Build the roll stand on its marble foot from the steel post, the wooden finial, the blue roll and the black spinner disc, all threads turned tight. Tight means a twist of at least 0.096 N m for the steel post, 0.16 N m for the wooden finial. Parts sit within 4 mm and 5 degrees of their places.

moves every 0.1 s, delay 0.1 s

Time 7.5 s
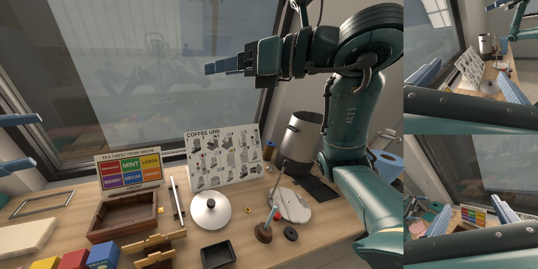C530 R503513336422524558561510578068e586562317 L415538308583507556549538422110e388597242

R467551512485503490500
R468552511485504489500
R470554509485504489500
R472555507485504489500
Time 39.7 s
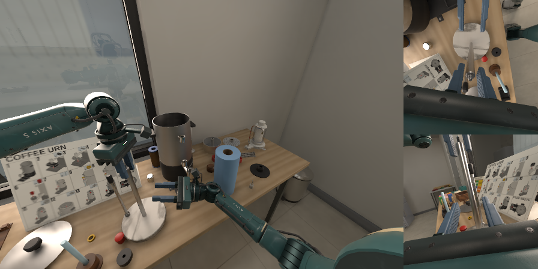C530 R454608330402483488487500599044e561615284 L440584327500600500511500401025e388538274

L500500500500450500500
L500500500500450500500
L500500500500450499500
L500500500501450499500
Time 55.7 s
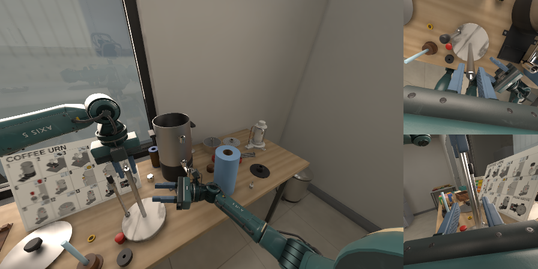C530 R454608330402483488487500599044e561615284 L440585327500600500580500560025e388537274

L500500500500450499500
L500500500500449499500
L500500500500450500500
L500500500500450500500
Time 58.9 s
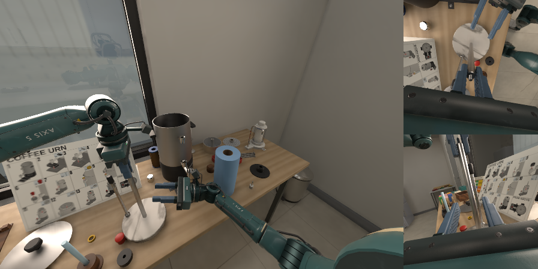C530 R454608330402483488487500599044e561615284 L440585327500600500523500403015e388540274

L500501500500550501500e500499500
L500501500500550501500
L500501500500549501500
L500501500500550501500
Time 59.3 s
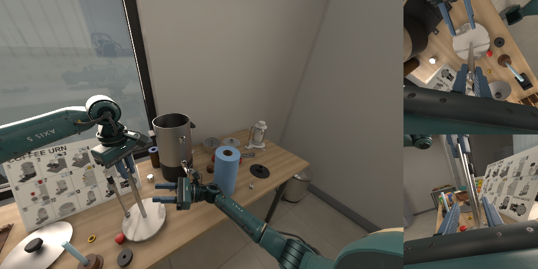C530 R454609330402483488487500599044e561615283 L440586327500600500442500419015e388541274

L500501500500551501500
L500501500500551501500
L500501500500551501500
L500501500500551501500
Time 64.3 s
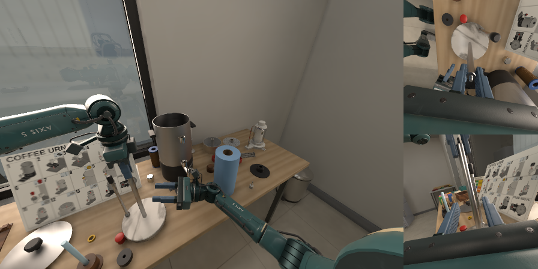C530 R454608330402483488487500599044e561615284 L440585327500600500462500592016e388535273

L500500500500504500500
L500500500500522500500
L500500500500540501500
L500500500501549501500
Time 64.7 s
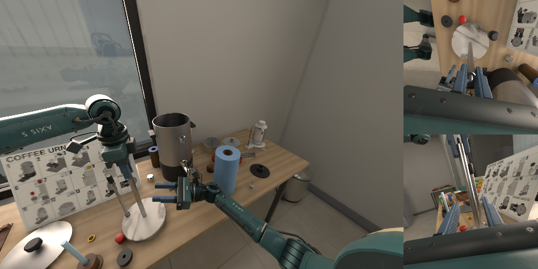C530 R454608330402483488487500599044e561615284 L440585327500600500484500599015e388536273

L500500500501550501500
L500500500501550501500
L500500500501550501500
L500500500500550501500
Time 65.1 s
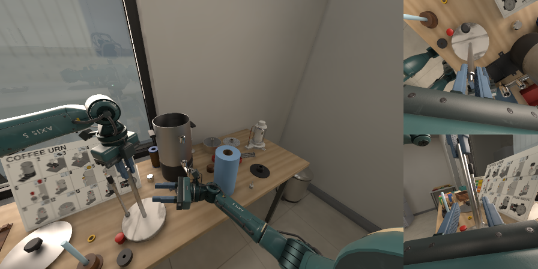C530 R454608330402483488487500599044e561615284 L440585327501600500548500588015e388537273

L500500500500550501500
L500500500500550501500
L500500500500551501500
L500500500500551501500
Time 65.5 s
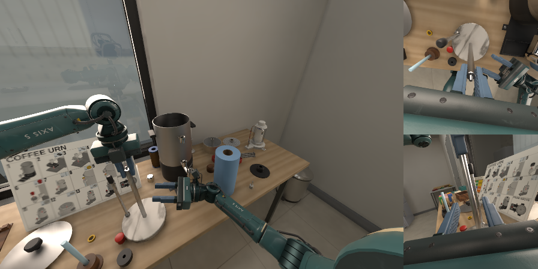C530 R454608330402483488487500599044e561615284 L440586327500600499598500521015e388539274

L500500500500551501500
L500500500500550501500e500500500
L500500500500550501500
L500500500500550501500
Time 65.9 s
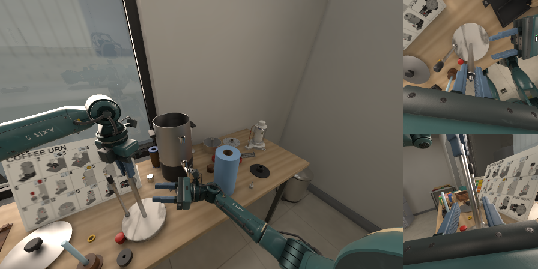C530 R454608330402483488487500599044e561615284 L440586327500600500589499455015e388539274

L500500500500551501500
L500500500500550501500
L500500500500550501500
L500500500500550502500
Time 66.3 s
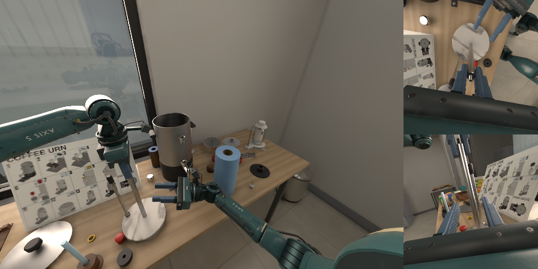C530 R454608330402483488487500599044e561615284 L440586327501600499534499406015e388540274

L500500500500551502500e500499500
L500500500500550501500
L500500500500551501500
L500500500500551501500
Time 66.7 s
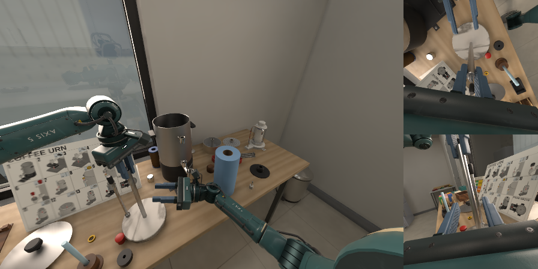C530 R454609330402483488487500599044e561615283 L440586327500600499459499409015e388541274

L500500500500550501500
L500500500500550501500
L500500500500550501500
L500500500500550501500
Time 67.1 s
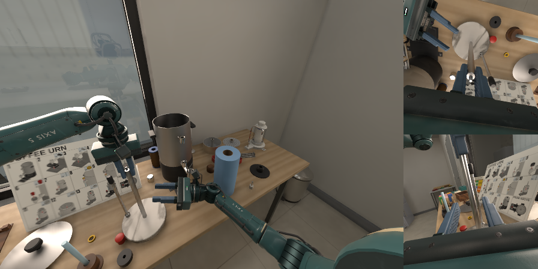C530 R454609330402483488487500599044e561615283 L440586328500600500407500463016e388542274

L500500500500548501500
L500501500499530501500
L500501500499511501500
hold
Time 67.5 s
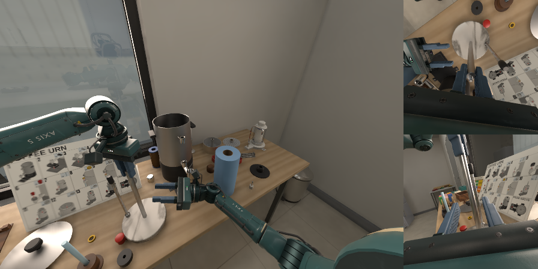C530 R454609330402483488487500599044e561615284 L440586328500600500403500525016e388543274

hold
L500501500500500500510
hold
hold
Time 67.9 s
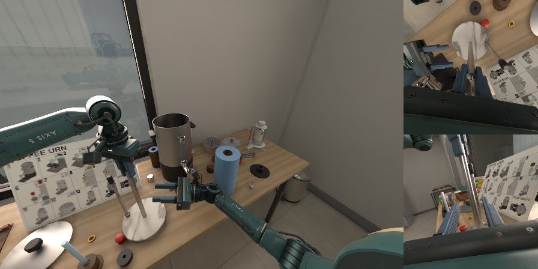C530 R454609330402483488487500599044e561615283 L440586328500600500404500527021e388543274

hold
hold
hold
L500499500500481500500e500494499
L500499500500463500500
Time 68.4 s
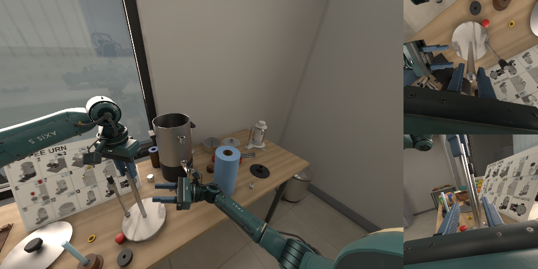C530 R454608330402483488487500599044e561615284 L440586327500600500401500515025e388541274

L499499500500458500500
L500500500500457499500
L500500500500457499500
L500500500500460500500
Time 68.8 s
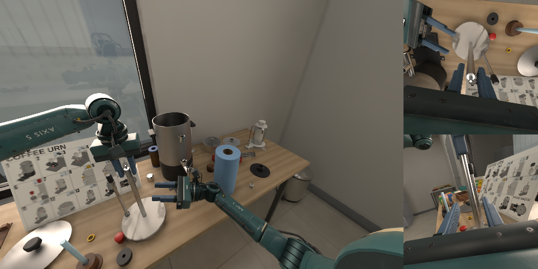C530 R454607330402483488487500599044e561615284 L440585327500600499412500452025e388540274

L500500500500474500500
hold
hold
L500500500500500500483
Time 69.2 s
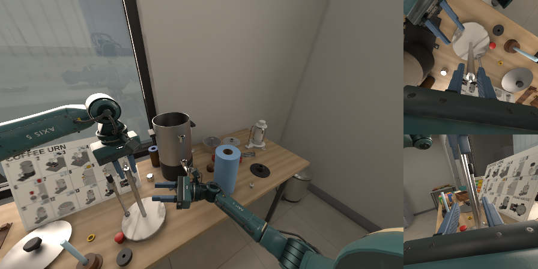C530 R454607330402483488487500599044e561615284 L440585327500600499426499433025e388540274

hold
hold
hold
L500500500500504500500
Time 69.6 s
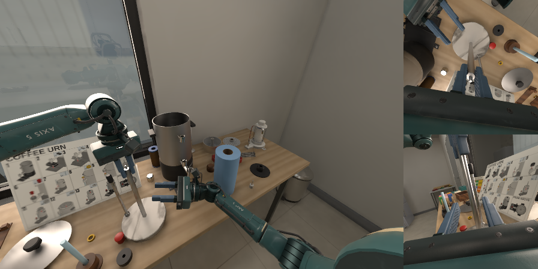C530 R454607330402483488487500599044e561615284 L440585327500600499426499433015e388540274

L500500500500519500500
L500500500500535501500
L500500500500543501500
L500500500500544501500
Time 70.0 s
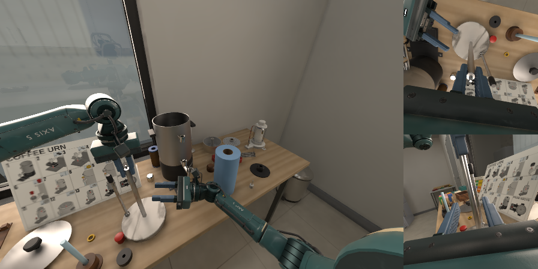C530 R454607330402483488487500599044e561615284 L440585328500600500407500463016e388540274

L500500500500544501500
L500500500499541501500
L500500500499526501500
L500500500500510501500
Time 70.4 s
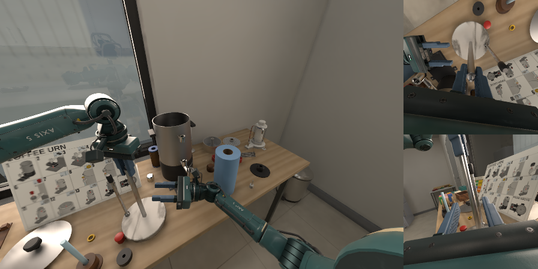C530 R454607330402483488487500599044e561615284 L440585328500600500403500525016e388541274

hold
hold
L500500500500500501525
hold
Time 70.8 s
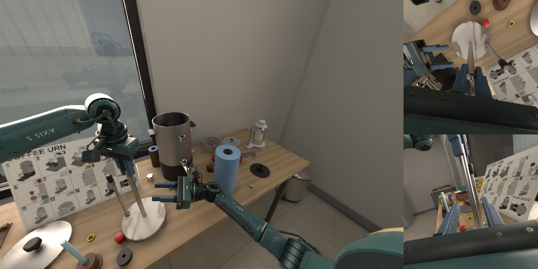C530 R454607330402483488487500599044e561615284 L440585328500600500404500527015e388541274

hold
L500500500500500500500
hold
hold
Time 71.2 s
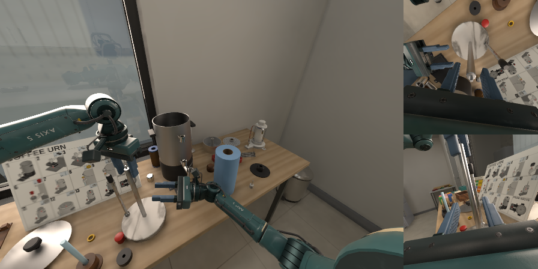C530 R454607330402483488487500599044e561615284 L440585328500600500404500527040e388541274

L499497500
L499490500
L500480499
L501471499
L501470500
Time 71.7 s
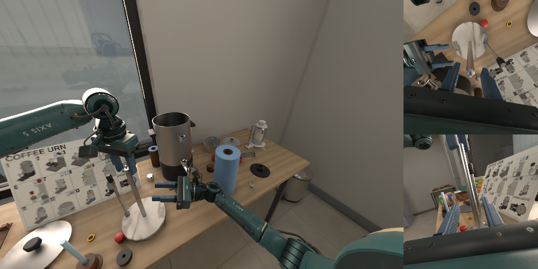C530 R454607330402483488487500599044e561615284 L440580327500600500404500527040e388539274

L501477500e503482500
L500487500e501486499
L499495500e500493499
hold
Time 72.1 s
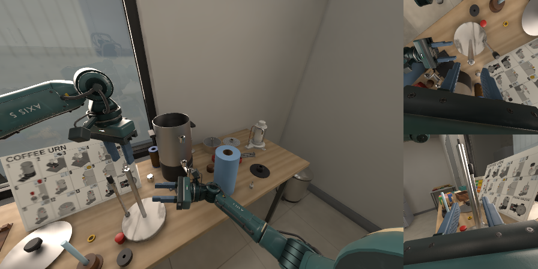C530 R454608330402483488487500599044e561615284 L440571327500600500404499527040e389533275

hold
hold
R505501499499500498522 L496499498501496500500
R512502498499501496500 L490498496501492501500
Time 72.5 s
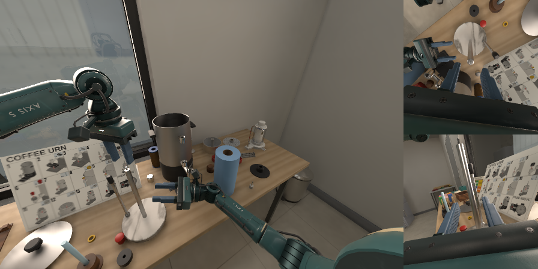C530 R454608330402483488487500599045e562615283 L440571327500600500403499526040e389533274

R523504495498503494500 L481495492503486501500
R533505493496504491500 L472494489505479501500
R543507492495505488500 L463492485506472501500
R552509492494506486500 L456491482507467502500
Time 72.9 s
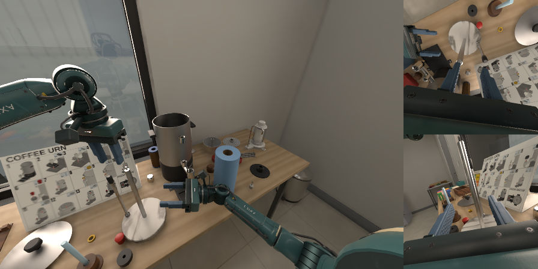C530 R466610328400494493493506600066e580612280 L430569323497600506400497500040e381533264

R556509494494507485500 L454491481508465501500
R559509497494508485500 L452490480509463500500
R558509501494509486500 L452490480510464499500
R559509506494511486500 L452490481510464498500
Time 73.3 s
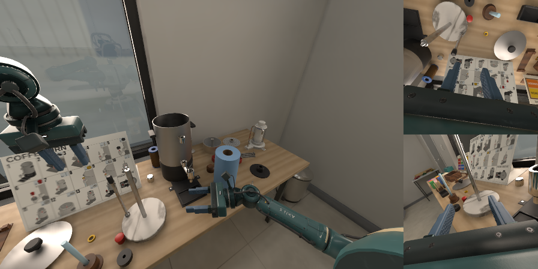C530 R491614326402517504507515599066e606597274 L409564315490598515415499447040e371534247

R560509509495512487500 L452490481511464497500
R560509512495512487500 L454491481511466497500
R559509517496513488500 L460492483509471497500
R558509521496514489500 L468493487508477498500
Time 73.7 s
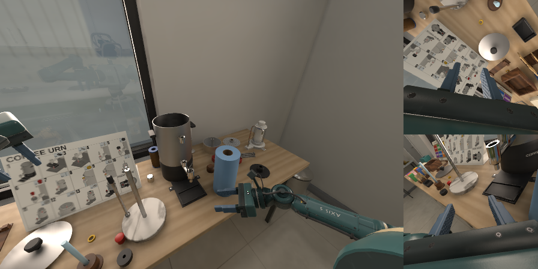C530 R518618331410538520529520594066e622575269 L388560307483596524454514413040e366537230

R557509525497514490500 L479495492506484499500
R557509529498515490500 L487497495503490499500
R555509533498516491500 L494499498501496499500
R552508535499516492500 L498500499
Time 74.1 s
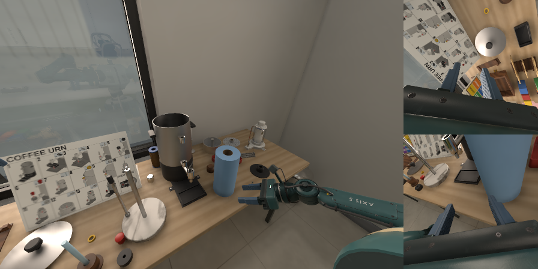C530 R540622340421551535549518585066e626562268 L380558303480594527473521406040e365538225

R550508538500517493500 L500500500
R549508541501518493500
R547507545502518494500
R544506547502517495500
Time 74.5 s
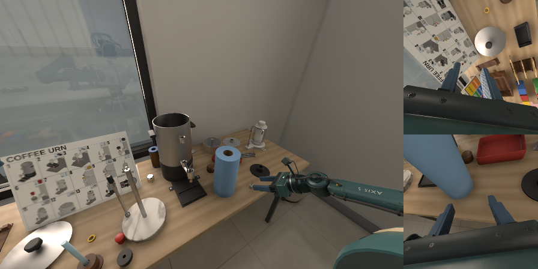C530 R562626357438559552571512570066e626556270 L380558303480594527474522406040e365538224

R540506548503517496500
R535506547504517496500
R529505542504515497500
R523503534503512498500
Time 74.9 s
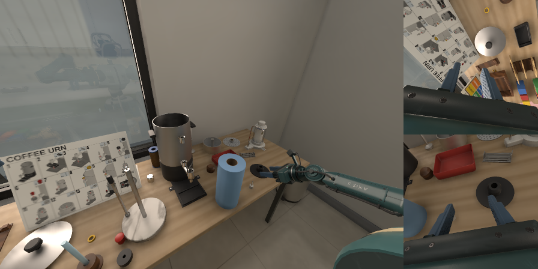C530 R580628378458559568586504550066e623565275 L380558303480594527474522406040e365538225

R516503524502508498500
R509502515502505499500
R504501507
hold
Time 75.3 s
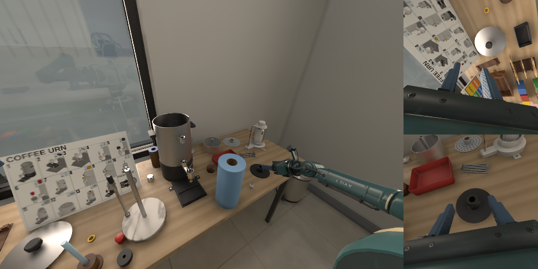C530 R587629389468557575592501539066e620571279 L380558303480594527474522406040e365538224

hold
hold
R498504502500500499490
R497510505
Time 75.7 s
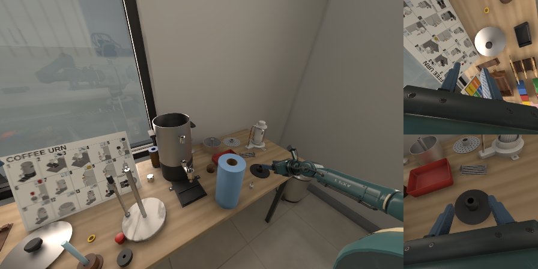C530 R587630390469557576592500538061e619572280 L380558303480594527474522406040e365538225

R494518510
R492524513
R492524513
R493522512
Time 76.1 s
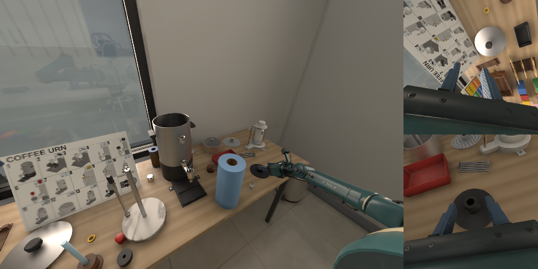C530 R584638395469557576592500538056e614578283 L380558303480594527474522406040e365538224

R495517510
R497513507
R498508505
R499505503
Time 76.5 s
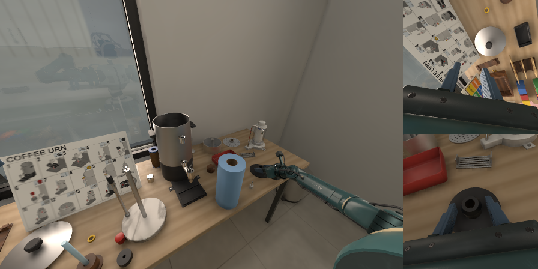C530 R582645399469557576592500538056e607586287 L380558303480594527474522406040e365538225

R499503501
hold
hold
R500500500500500500460
R501500500500500500460
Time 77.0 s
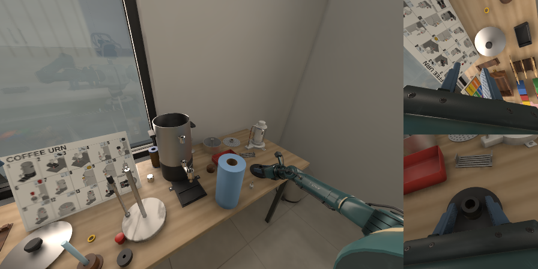C530 R582646399469557576592500538056e606587288 L380558303480594527474522406040e365538225

R501500500500500500460
R500500500500500500460
R500500500500500500462
hold
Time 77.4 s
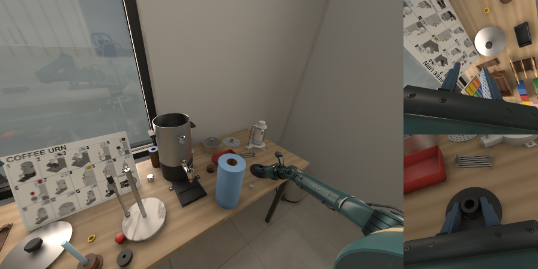C530 R582646399469557576592500538037e606587288 L380558303480594527474522406040e365538225

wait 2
R500496500
R499491500
R497483499
R494474498500498500500
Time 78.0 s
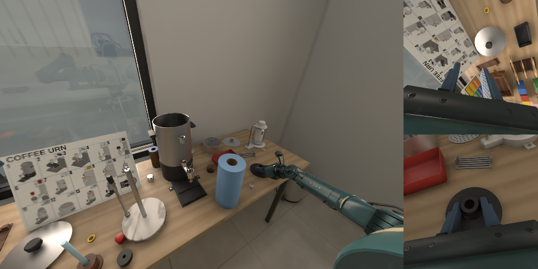C530 R581643399469557576592500538037e608584287 L380558303480594527474522406040e365538224

R489464496500496500500
R484457494500494500500
R478453492500493500500
R474450491500492500500
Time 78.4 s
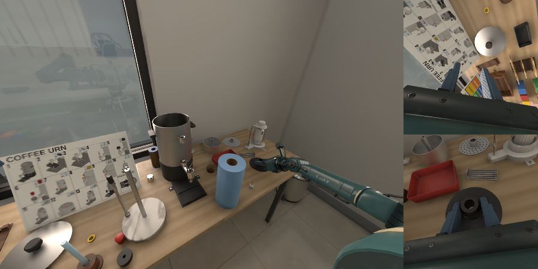C530 R577629397465557574590499543037e613577286 L380558303480594527474522406040e365538225

R473449489500491500500
R472448489500490501500
R472450490500490501500
R472450490500491500500
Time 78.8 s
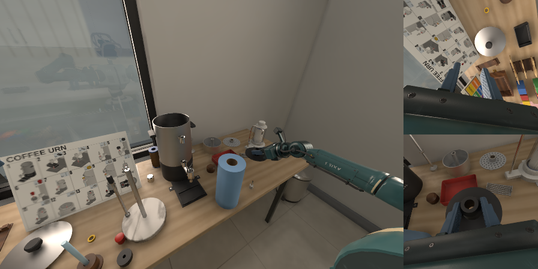C530 R566607393456557569584499554037e618567285 L380558303480594527474522406040e365538225

R472449489500491500500
R472450489500491500500
R471450489500491501500
R469453488499490501500
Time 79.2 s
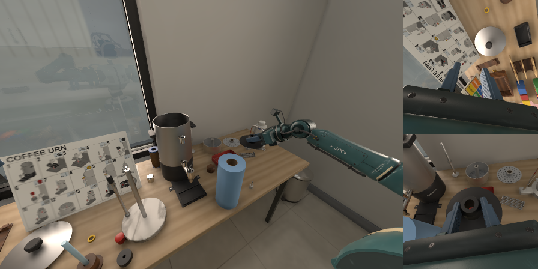C530 R553584388447557562576499565037e618563288 L380558303480594527474522406040e365538225

R466459487500490500500
R462466485500490500500
R457477483500491500500
R451485481500491500500
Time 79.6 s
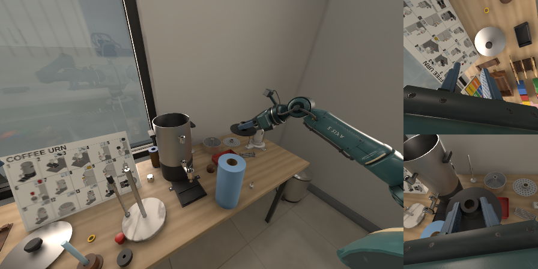C530 R536565381437558552564500577037e611563297 L380558303480594527474522406040e365538225

R448492480500491500500
R445497479500491501500
R445499479500491501500
R445500478500490500500
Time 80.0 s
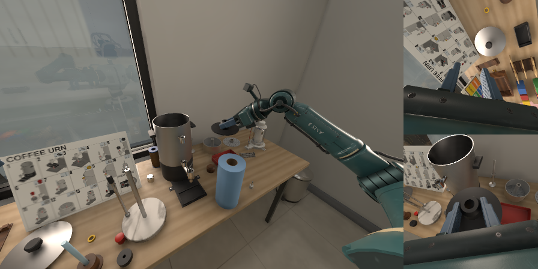C530 R516562372431558544554500584037e604565304 L380558303480594527474522406040e365538225

R445500478500490500500
R446500479500491501500
R445500478500491501500
R445499478500491500500
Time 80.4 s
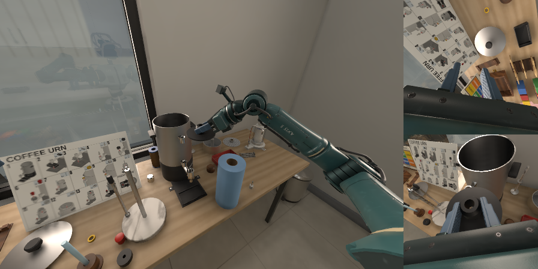C530 R488562361425557533540500592037e586568315 L380558303480594527474522406040e365538225

R445500478500491500500
R446501478500491500500
R451506479500491500500
R457511482500491500500
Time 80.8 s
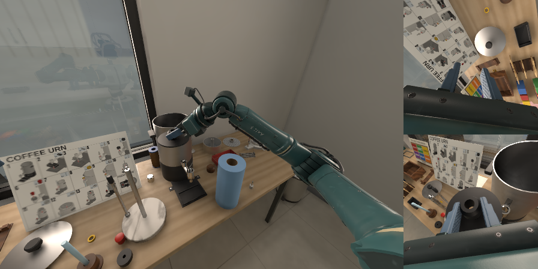C530 R467562352422558523528500596037e573568320 L380558303480594527474522406040e365538225

R466514486500492501500
R475514489500494501500
R486513493500496500500 L500500500
R493510497500497500500
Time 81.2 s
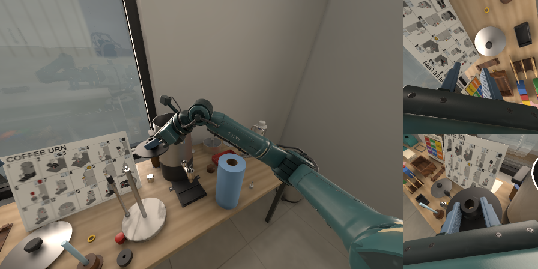C530 R452568346419557514517500599037e561570322 L380558303480594527474522406040e365538225

R498506499
hold
hold
hold
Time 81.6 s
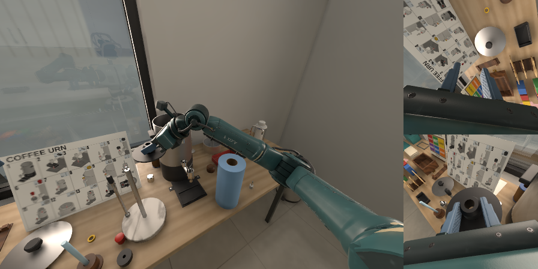C530 R450570345419557511514500599037e560572321 L380558303480594527474522406040e365538225

R497500496
R492500490
R486499483
R481499476
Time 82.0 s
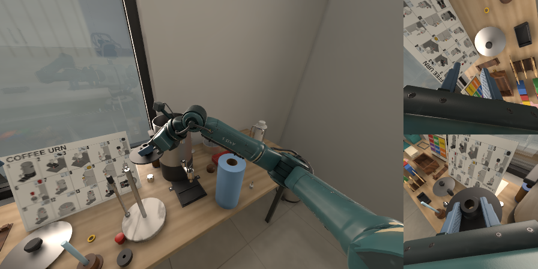C530 R447570342419558511514500599037e559572321 L380558303480594527474522406040e365538224

R479500473
R480500474
R484502479
R489506486
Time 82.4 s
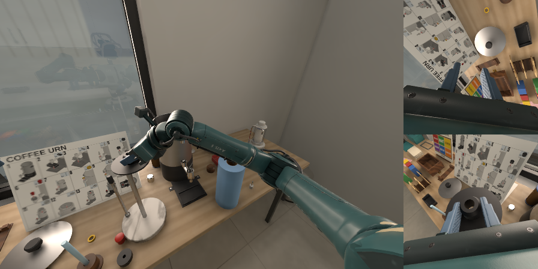C530 R438571330419558512514500599037e550572322 L380558303480594527474522406040e365538225

R494509492
R498510498
R500511500
R501510501
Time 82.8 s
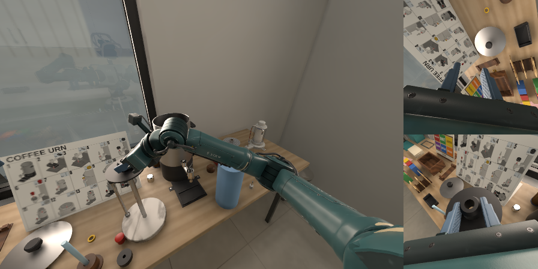C530 R437575328419558511514500599037e550575321 L380558303480594527474522406040e365538225

R500506500
R500504500
hold
hold
